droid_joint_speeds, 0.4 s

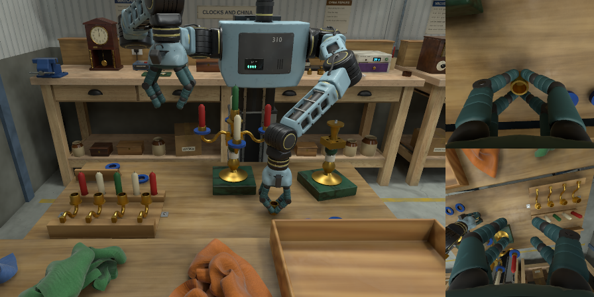R joints 105 49 -87 77 -83 106 -49, 534 -311 367, 0 0 -100, -21 -98 0, 38, tips 18 -27 131, 19 27 131, -19 27 131, -19 -26 131. L joints 83 -5 -123 57 -78 59 142, 499 -27 30, 0 0 -100, 14 99 0, 2, tips 19 9 130, 19 -9 130, -19 -7 130, -19 6 130. Torso joints 719. Base. Camera 1268 -244 574, -91 7 -42, 8 100 1

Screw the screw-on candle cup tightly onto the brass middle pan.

[0.00, 0.00, 0.00, 0.00, 0.00, 0.00, 0.00, 0.66, 0.000, 0.000, 0.000, 0.000, 0.000, 0.000, 0.000, 0.000, 0.000, 0.000, 0.000, 0.000, 0.13, 0.08, 0.03, 0.19, 0.01, 0.04, 0.07, 1.00, 0.000, 0.000, 0.000, 0.000, 0.000, 0.000, 0.000, 0.000, 0.000, 0.000, 0.000, 0.000, 0.000, 0.000, 0.000, 0.000]
